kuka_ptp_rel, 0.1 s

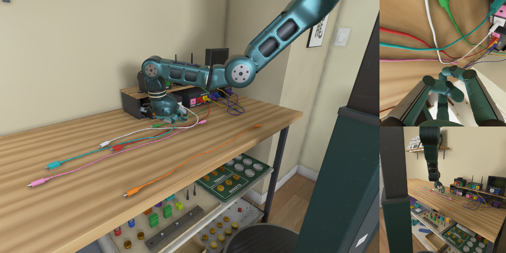R joints -58 36 63 -4 -102 130, 375 310 49, 22 -67 -71, 22 -67 71, 12, tips 0 30 106, 6 3 149, -6 3 148. Torso joints 721. Base. Camera -311 623 370, 81 -41 -42, -45 -89 1

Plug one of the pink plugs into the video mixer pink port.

PTP_REL {A1 -0.01, A2 0.03, A3 0.57, A4 -0.01, A5 -0.60, A6 -0.03}
GRIP(7.9)
SET_torso({t1 -6.5})
